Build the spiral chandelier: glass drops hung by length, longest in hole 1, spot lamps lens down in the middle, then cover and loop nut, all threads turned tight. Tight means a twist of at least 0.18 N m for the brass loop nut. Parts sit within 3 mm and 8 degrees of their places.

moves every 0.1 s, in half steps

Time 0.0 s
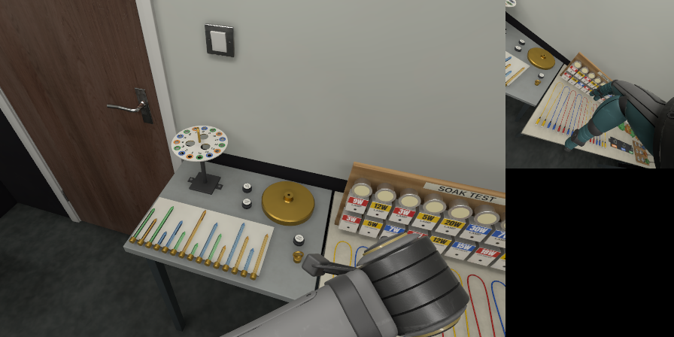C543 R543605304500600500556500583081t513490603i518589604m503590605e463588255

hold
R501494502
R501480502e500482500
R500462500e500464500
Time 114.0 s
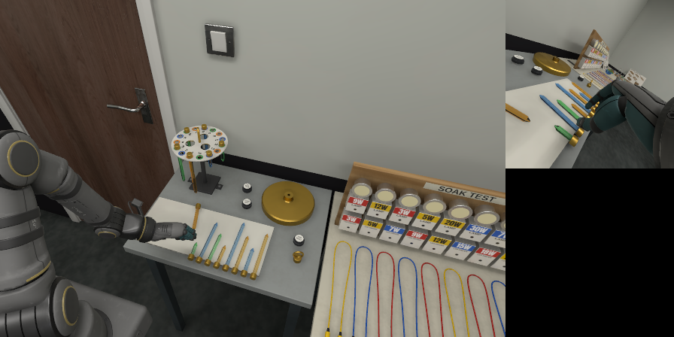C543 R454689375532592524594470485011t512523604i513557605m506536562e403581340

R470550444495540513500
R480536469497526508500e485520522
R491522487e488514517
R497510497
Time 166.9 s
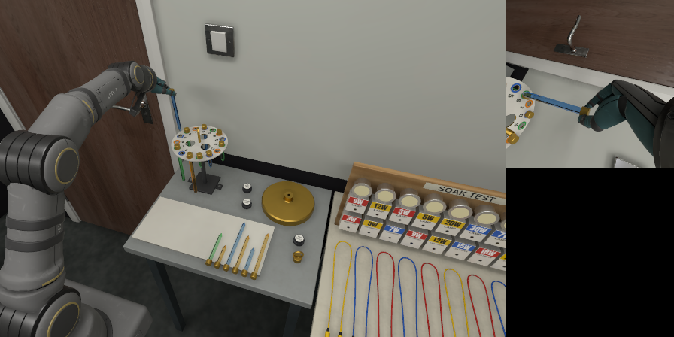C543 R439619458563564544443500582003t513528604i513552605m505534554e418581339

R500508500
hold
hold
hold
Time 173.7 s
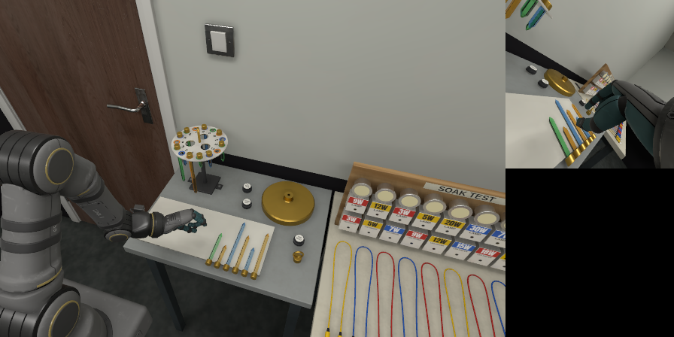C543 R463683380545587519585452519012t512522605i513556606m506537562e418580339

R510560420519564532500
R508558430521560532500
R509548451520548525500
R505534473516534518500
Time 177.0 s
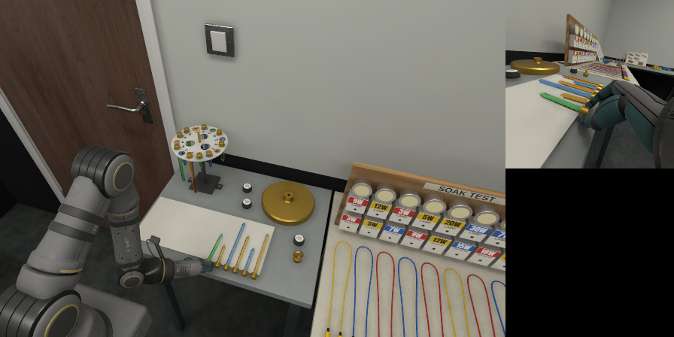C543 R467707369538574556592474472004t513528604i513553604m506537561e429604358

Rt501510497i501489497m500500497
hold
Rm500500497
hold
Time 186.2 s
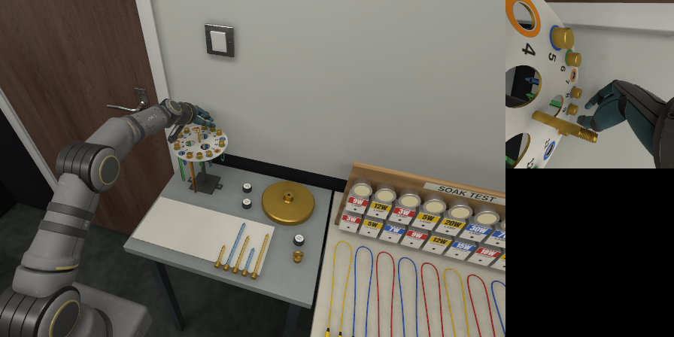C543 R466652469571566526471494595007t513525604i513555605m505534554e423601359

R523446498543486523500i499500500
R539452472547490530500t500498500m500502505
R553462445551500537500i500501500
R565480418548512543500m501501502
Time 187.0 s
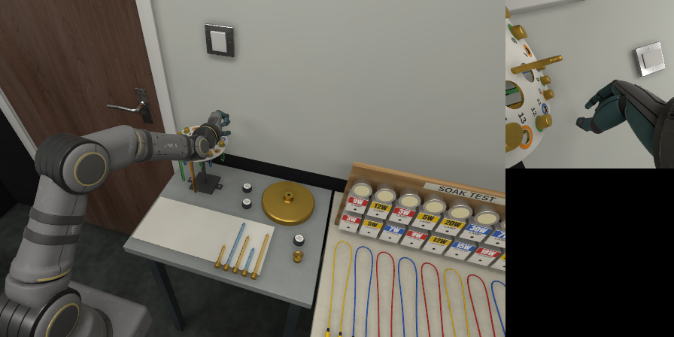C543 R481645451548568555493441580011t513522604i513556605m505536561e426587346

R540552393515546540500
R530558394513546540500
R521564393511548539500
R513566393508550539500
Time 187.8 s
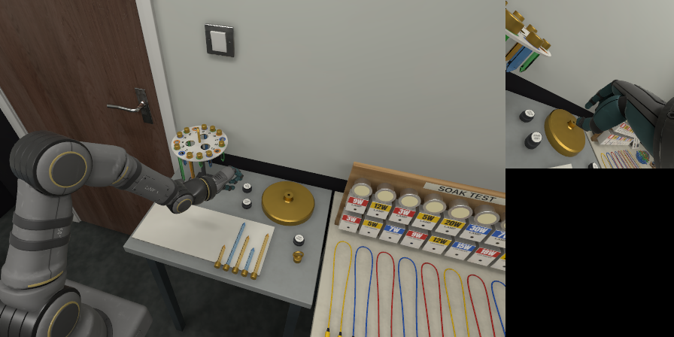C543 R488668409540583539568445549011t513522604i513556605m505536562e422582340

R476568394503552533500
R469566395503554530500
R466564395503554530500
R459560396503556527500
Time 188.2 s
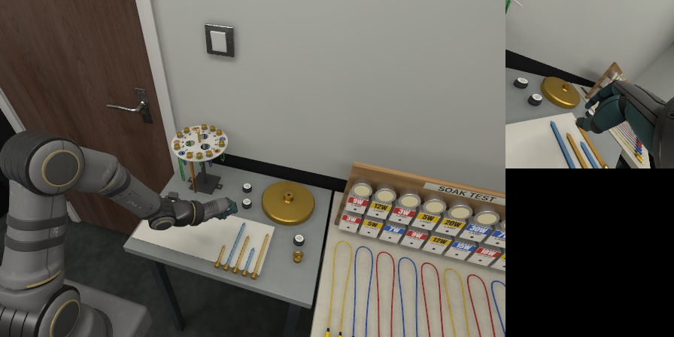C543 R483680389535589529589459521011t513522604i513556605m505536562e420581339

R456558396505558526500
R450556399505560520500
R451552403505558517500
R460544425505546512500
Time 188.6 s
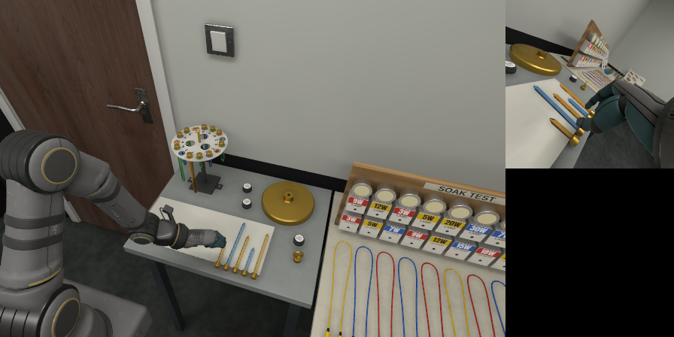C543 R475690370532593520595471486011t513522604i513556605m505536562e417582341

R471536451504534507500
R484524477
R493516493500508503500
hold
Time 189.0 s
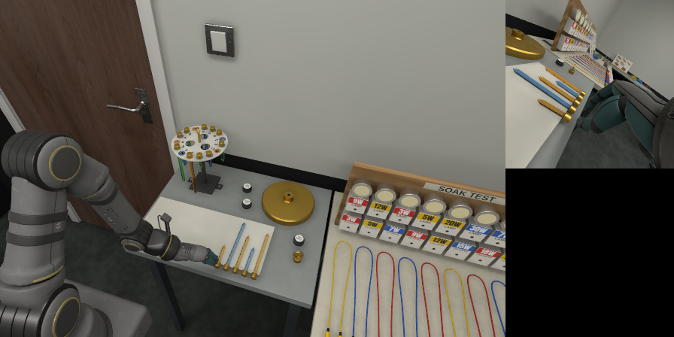C543 R471695363532593517592474471011t513522604i513556605m505536562e417584344

R501502501500502500500
R501500501
hold
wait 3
R501502501
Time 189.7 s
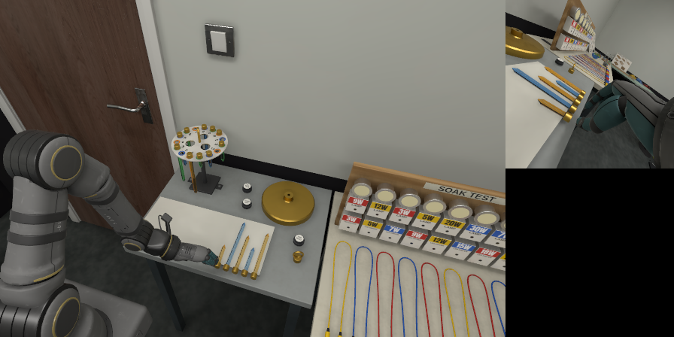C543 R471696363532593517592474470011t513522604i513556605m505536562e417584344

hold
hold
hold
R508506500513494496500
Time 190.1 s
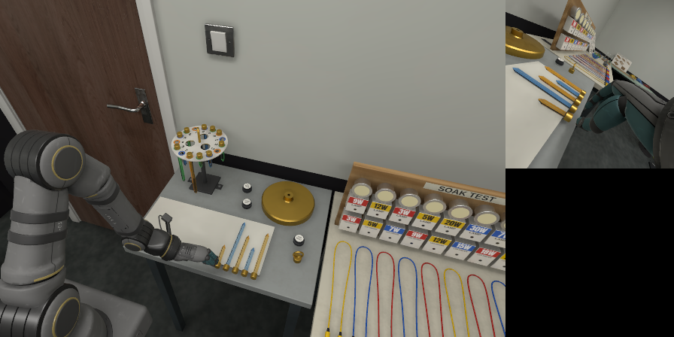C543 R471696363532593517592474470011t513522604i513556605m505536562e417585345

R514512501526486493500
R514520501539482489500
R511526503543480488500
R508534506544478489500
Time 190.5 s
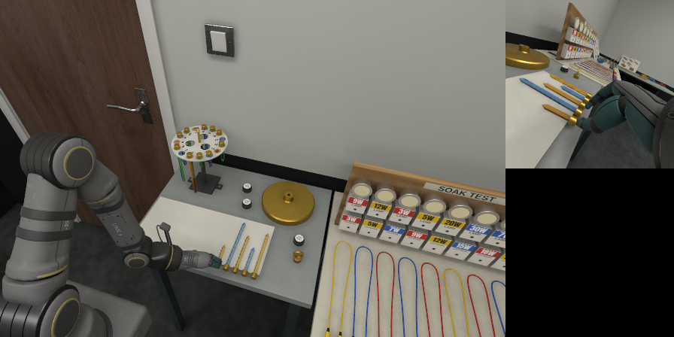C543 R473699364535586537593473474011t513522604i513556605m505536562e420590350

R508538509543480490500
R505538509530484494500
R501534507519492496500
R498526504
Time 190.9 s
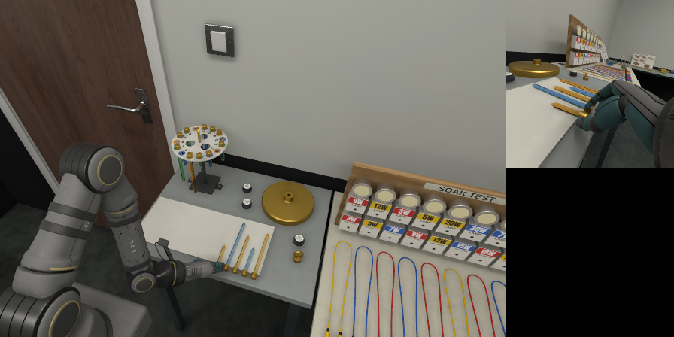C543 R474704366534575556594474478011t513522604i513556605m505536562e425603359

R496516504
R497508503
hold
hold
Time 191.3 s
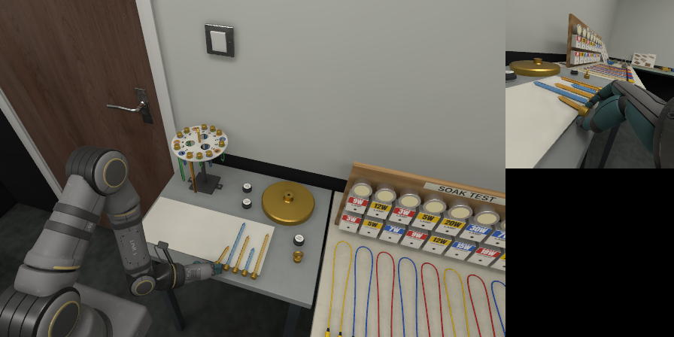C543 R474707366534574558594474477010t514524604i513557605m505536562e425605360

Rt499498501
Ri499499501
Rt499500501i500501501
Rt499504500i500501500
Rt499504500
Rt499505500
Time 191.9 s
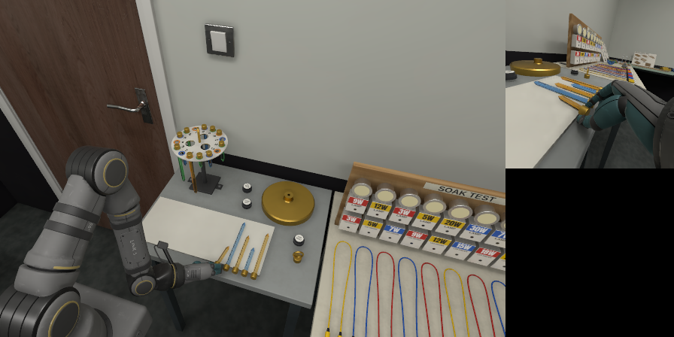C543 R474707366534574558594474478008t514527605i513558605m505536562e425605360

Rt499504500
Rt499504500
Rt500504498i501494499
Rt501513494i502484495m500500498
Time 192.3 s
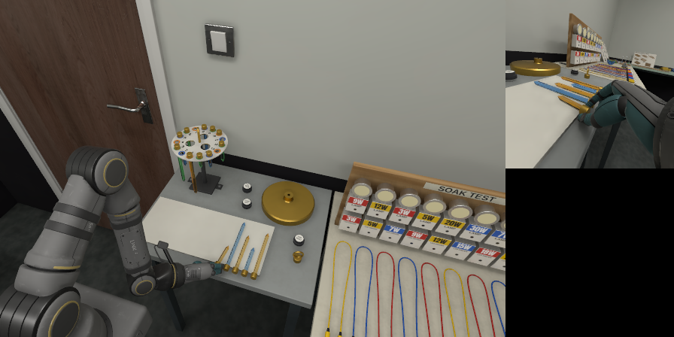C543 R474707367534574558594474478005t513530605i513558605m505536562e425605360

Rt502520491i503477492m500500497
Rt501513496i502486496
Rt501511496i502488496m500500497
Ri502488497
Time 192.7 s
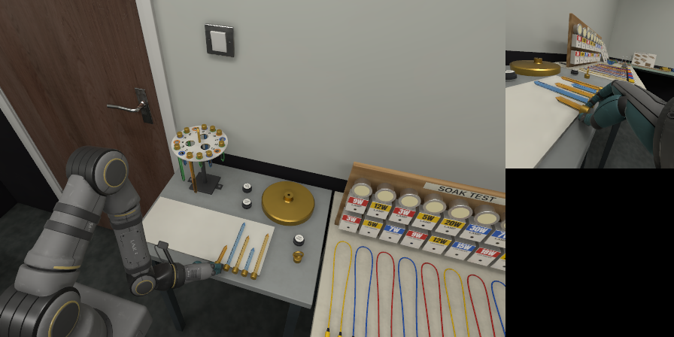C543 R474707367534574558594474478003t514531604i513556605m505537559e425605360

Rm500500497
hold
hold
Rm499497497
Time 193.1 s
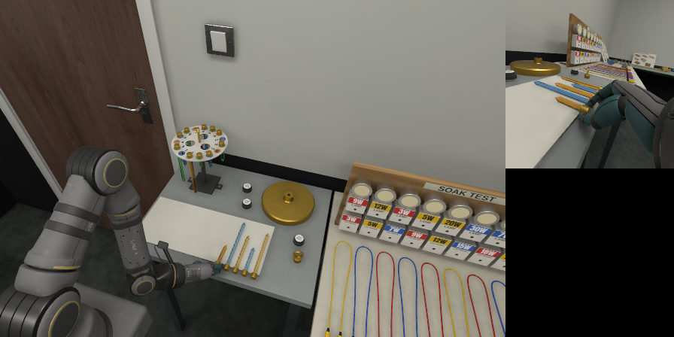C543 R474707367534574558594474478003t514531604i513556605m505537556e425605360

hold
hold
hold
hold
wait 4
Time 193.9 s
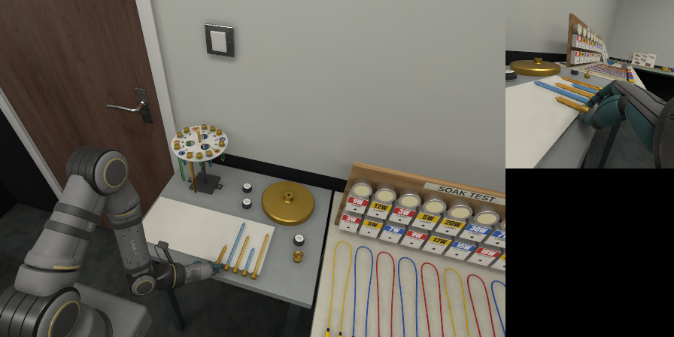C543 R474707367534574558594474478001t514531604i513556605m504534553e425605360

R500494500
R500486500
R500474500
R501466501499498499500
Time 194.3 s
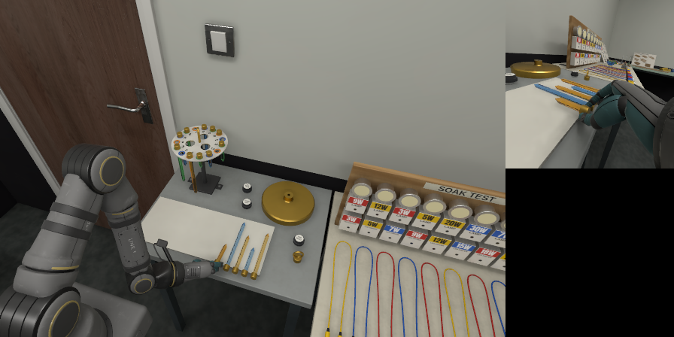C543 R474704367534574558594474478001t514531604i513556605m504534553e425603359

R502462509489496494500
R505458520476494486500
R509452536467490482500
R512442549465486480500
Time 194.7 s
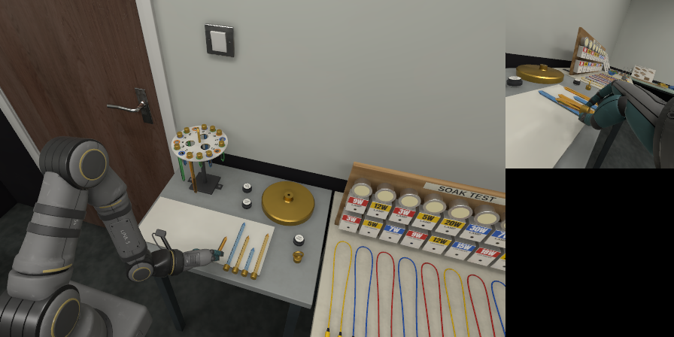C543 R474698369537578550593466485001t514531604i513556605m504534553e420595355

R520428563463480477500
R523416574460474474500
R525410583459468473500
R526408585460464474500
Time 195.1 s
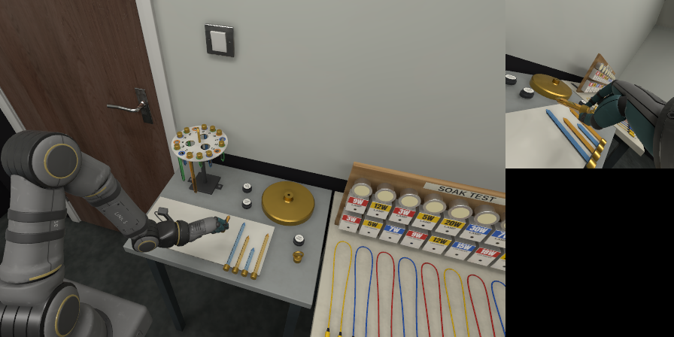C543 R479682383543583535586450512001t514531604i513556605m504534553e415585346

R528408583460462474500
R527408582461460476500
R525410580460458474500
R522412577461456476500
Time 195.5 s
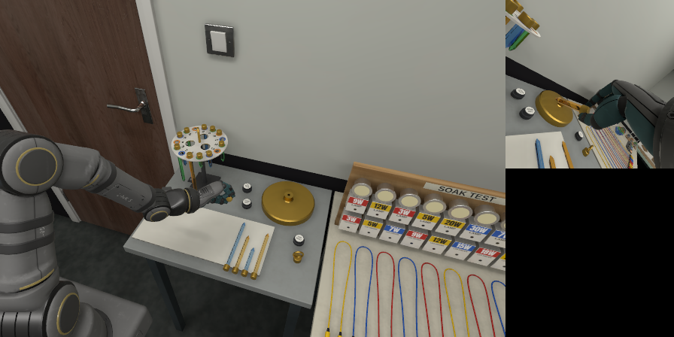C543 R483666398548583526570445545001t514531604i513556605m504534553e413579337

R517416574463456474500
R514418571463454474500
R509422571463454472500
R503426571464452473500
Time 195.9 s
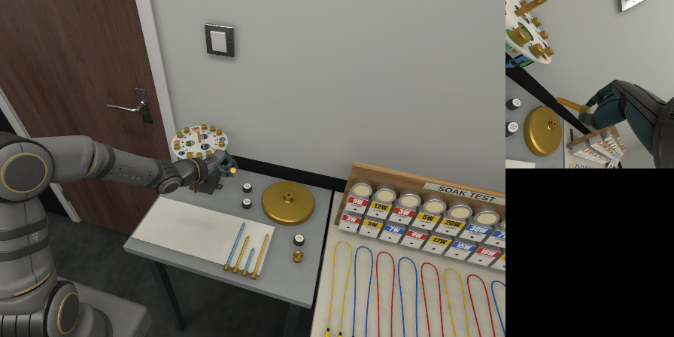C543 R486651411555580522545449574001t514531604i513556605m504534553e414576332

R494432571464452473500
R487436569464452473500
R479442569464450470500
R473448568467450470500
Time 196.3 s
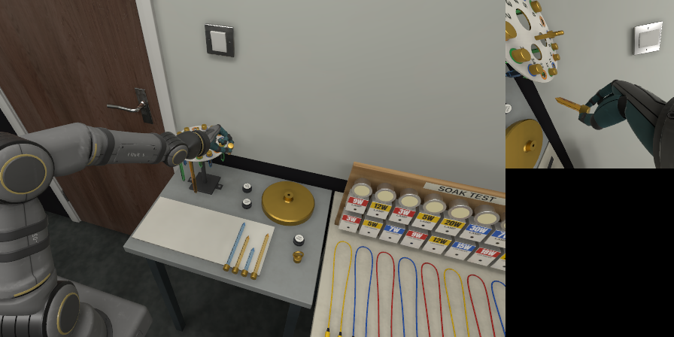C543 R484641422561576522516462591001t514531604i513556605m504534553e414576331

R465458568467450470500
R458466566467452470500
R451484565466452469500
R451500559467452470500
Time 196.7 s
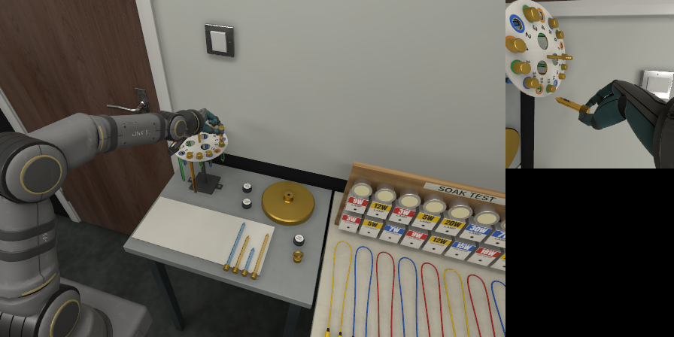C543 R476635435569568527477485596001t514531604i513556605m504534553e418577332

R463514545473462476500
R478518526481472485500
R488518511489484491500
R496512504494492497500
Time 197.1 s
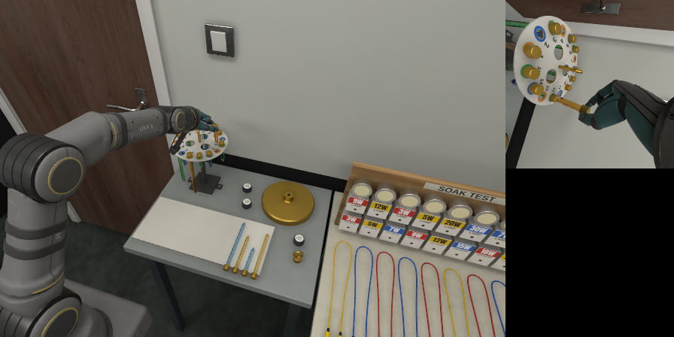C543 R472637440571564530461499592001t514531604i513556605m504534553e423579334

R499506501
hold
hold
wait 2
R501500499491500502500
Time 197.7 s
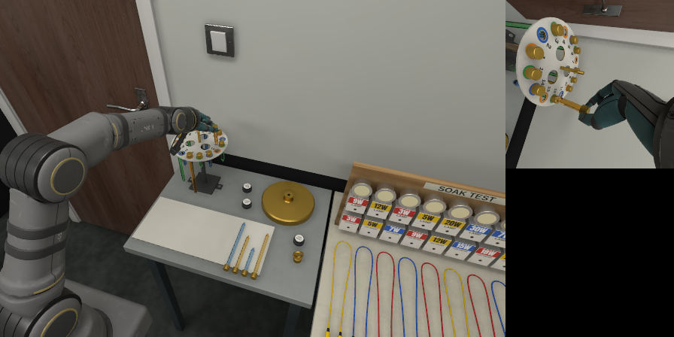C543 R472638440570564530461500592001t514531604i513556605m504534553e424579334

R503500497483500502500
R504504496480500502500
R504510496483500502500
R503516497
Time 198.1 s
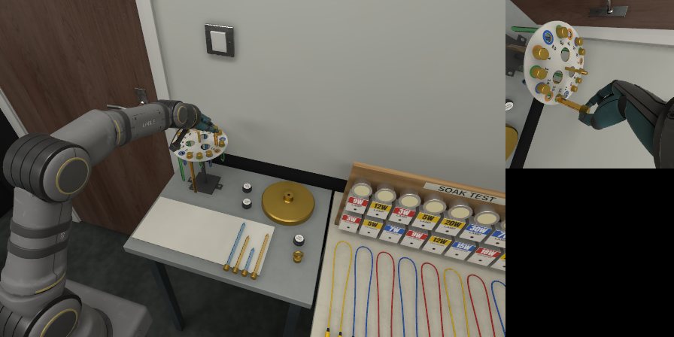C543 R472639439570568524460509591001t514531604i513556605m504534553e425580335

R503522500
R501530501
R500540500
R500548500
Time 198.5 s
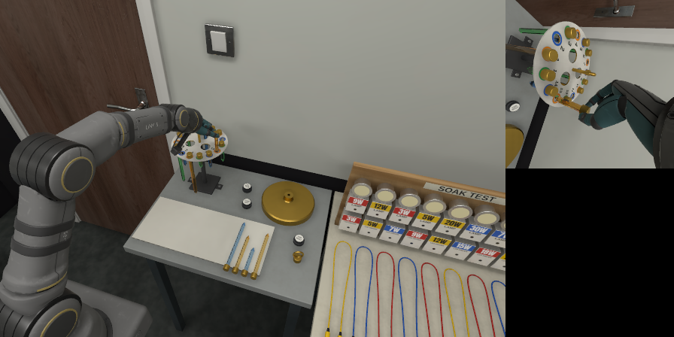C543 R472644439569569522460510591001t514531604i513556605m504534553e426581337

R501554499
R500554500
R501552499
R500542500
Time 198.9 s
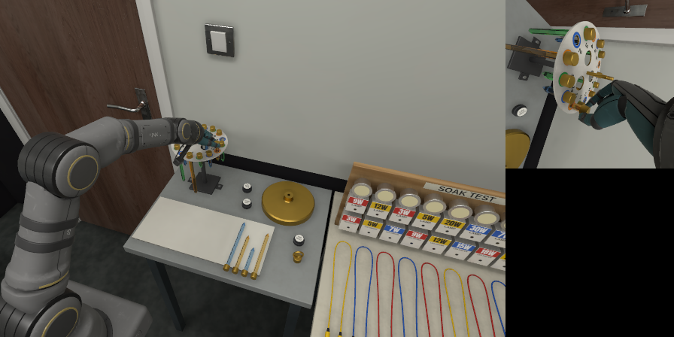C543 R472654439569568522460510591001t514531604i513556605m504534553e426583340

R501530499
R500518500
R500508500
hold
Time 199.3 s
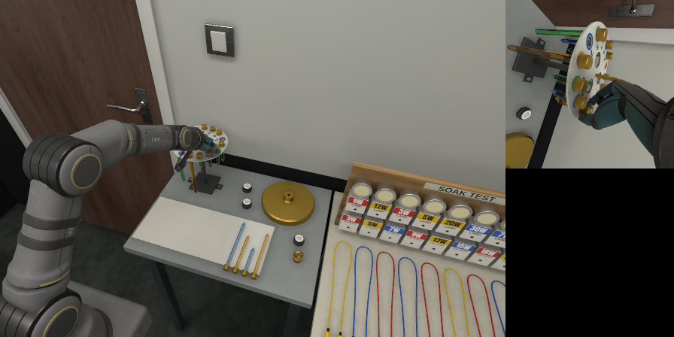C543 R472658439569569522460510591001t514531604i513556605m504534553e426584342

hold
Rt501508497i501490498
Rt500503499i500497499
Rt500499500i500501500
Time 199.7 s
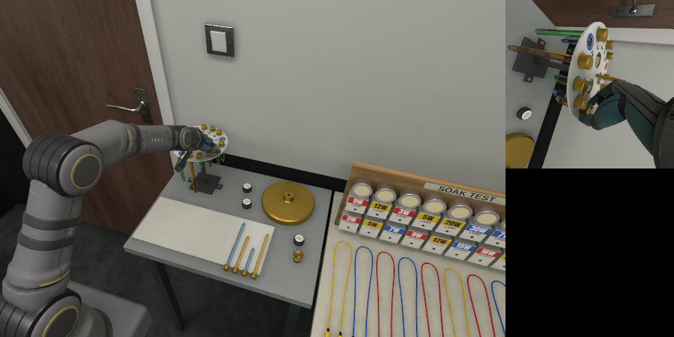C543 R472658439569569522460510591002t514530604i513557605m504534553e426584342

Rt500499500
Rt500498500i500502500
Rt500499500
R501500501
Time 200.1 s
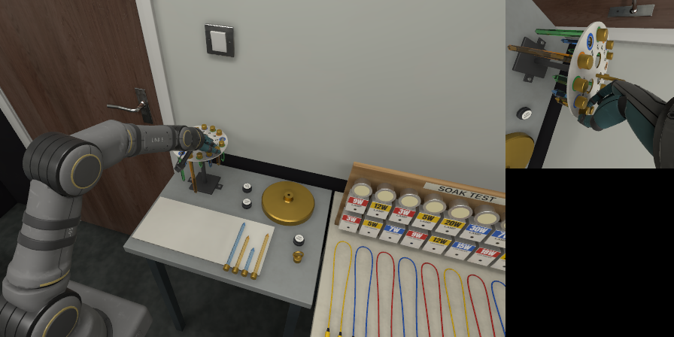C543 R472658439569569522460510591005t513528604i513559605m504534553e426584342

hold
Ri501500500
hold
hold
R500498503
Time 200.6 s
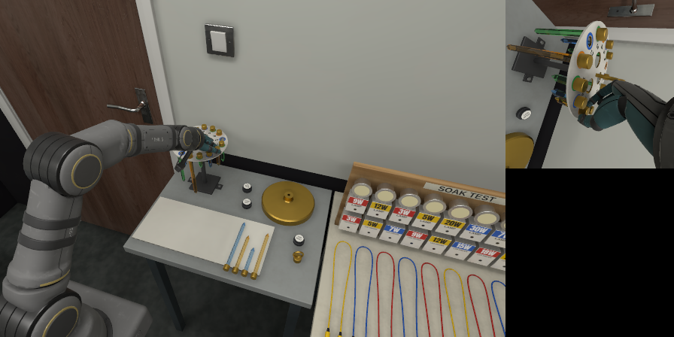C543 R472658439569568523460510591005t513528604i513559605m504534553e426584342

R497496506
R497486506
R501474501501502501500t500497500m500501502
R515464489508510506500i499498500
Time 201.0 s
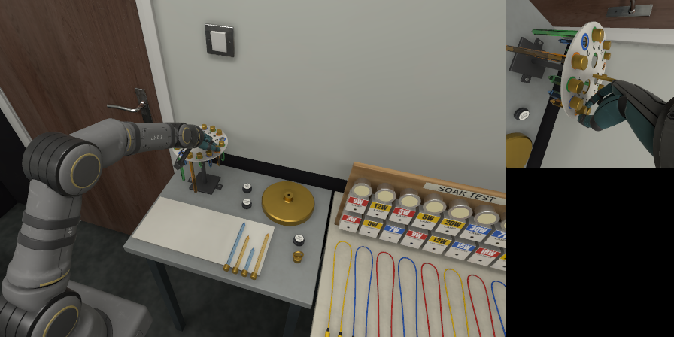C543 R472656440569569522461510591006t513528604i514559605m504534554e425584342

R526464476517518512500t500496500i499497500m501501504
R535472465523526519500i499498500m501501505
R540484458529532525500t500497500m501500503
R540500449534540531500m500502504
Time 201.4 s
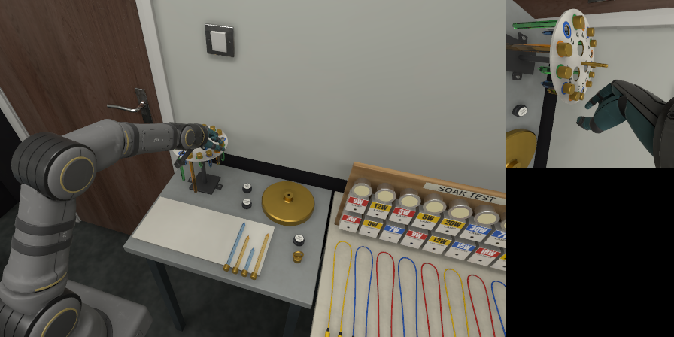C543 R477651435565573522474495596009t513524604i513557605m505535559e426581337

R541514441538546533500m500501503
R538524435538550535500m500501503
R535534432538552535500
R530542429535554535500m500501501e503496489
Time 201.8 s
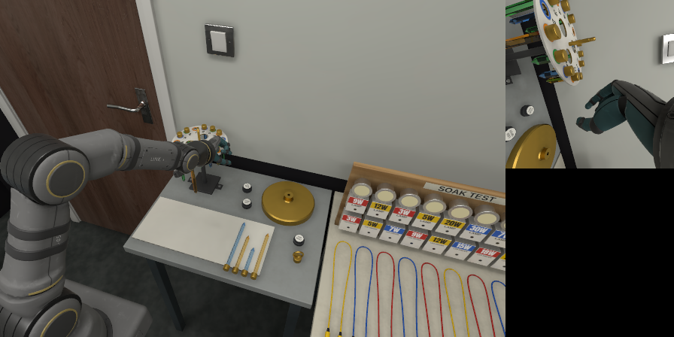C543 R483655424555581522506469595011t513523604i513557605m505536562e425579333

R526550425534556534500t500500501
R519556423531558534500
R515558418529558531500
R508562417526560531500
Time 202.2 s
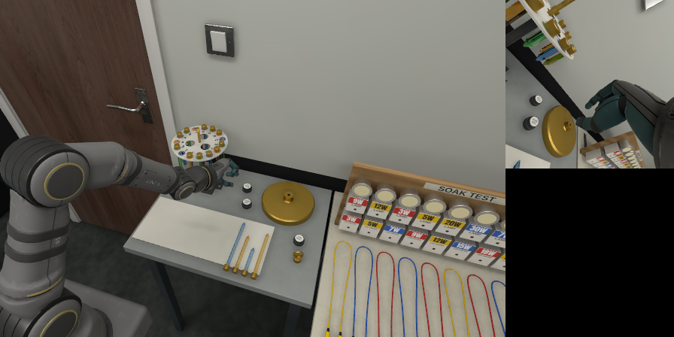C543 R487665410545587522546457578011t513522605i513557605m505537562e426578332

R505562414524560529500
R498564412522560526500
R494564408520560525500
R487562406519562523500
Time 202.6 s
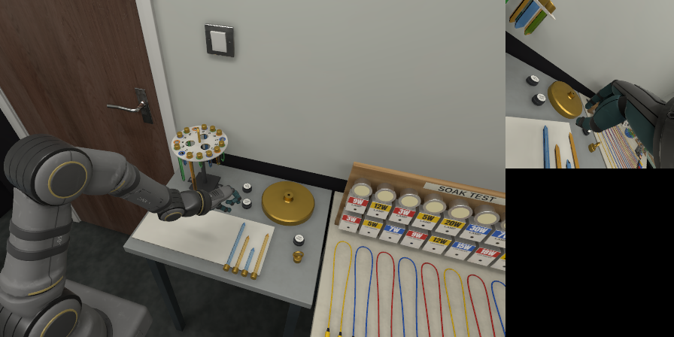C543 R486676394537591520577458548011t513523605i513557605m505537562e426579334

R484560406519562523500
R478558406519564521500
R477554404519564518500
R473552406519564515500
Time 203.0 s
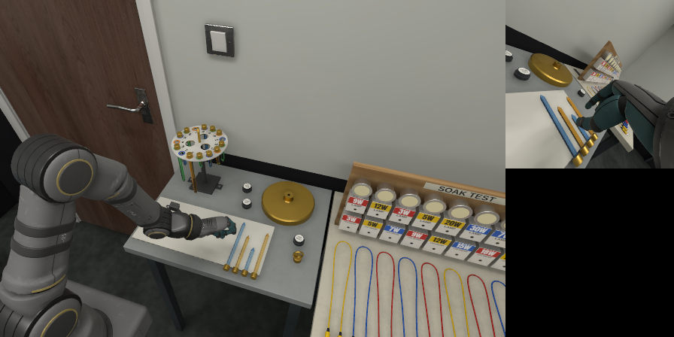C543 R483687377532593518594466509011t513523605i513557605m505537562e426581336

R471548410518562513500
R476540430515550511500
R483530453511536506500
R492520477506520503500
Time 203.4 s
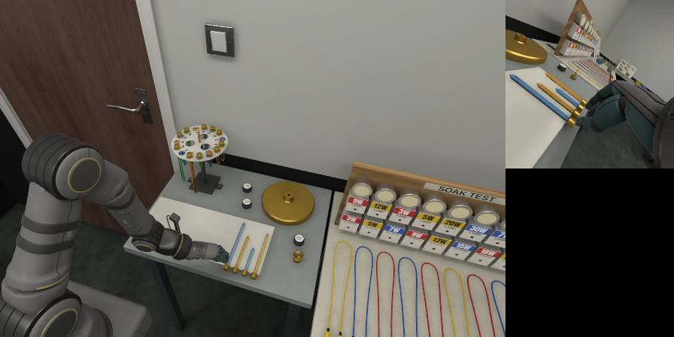C543 R478694363532593518593473475011t513523605i513557605m505537562e428583339

R496512490501510501500
R500506497
hold
hold
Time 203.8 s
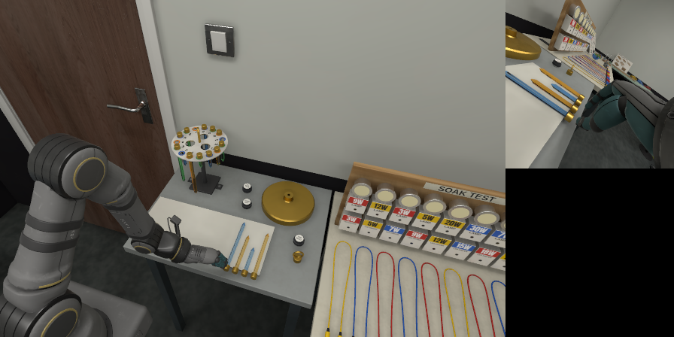C543 R478696362532593517592474471011t513523605i513557605m505537562e428584341

hold
hold
R508510500519494494500
R516520499536490489500e533528518
R518534499552484485500
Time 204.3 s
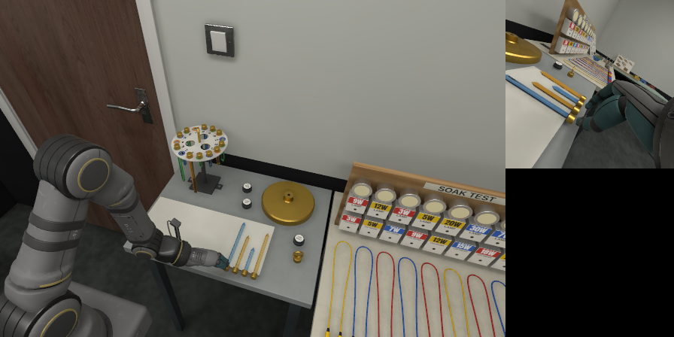C543 R479697362535590526592473471011t513523605i513557605m505537562e430586342

R515540505556482484500
R508546506549484488500
R505542509533490491500
R501534507
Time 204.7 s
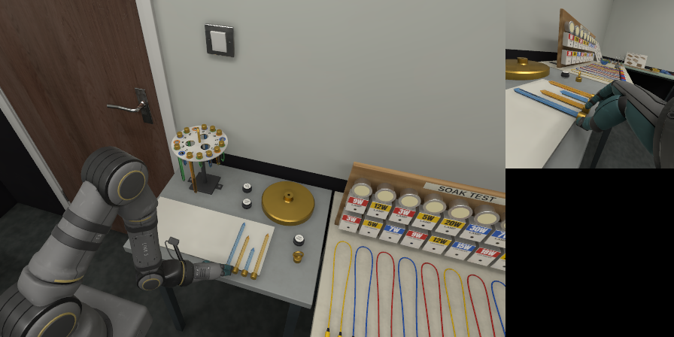C543 R481704364538576553592474472011t513523605i513557605m505537562e440600350

R500522506
R497512503
hold
Rt498498500
